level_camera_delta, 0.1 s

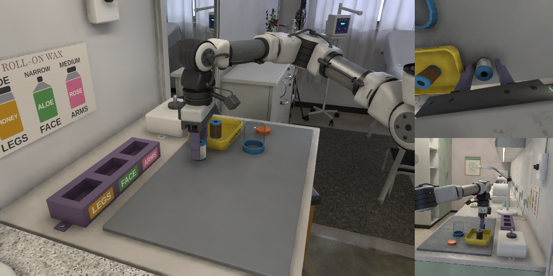R -21 350 666, 0 100 0, -27 0 -96, 49. Base. Camera 385, 0 43 90, 100 0 0

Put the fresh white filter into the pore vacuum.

R500500500500500500460 B500500500
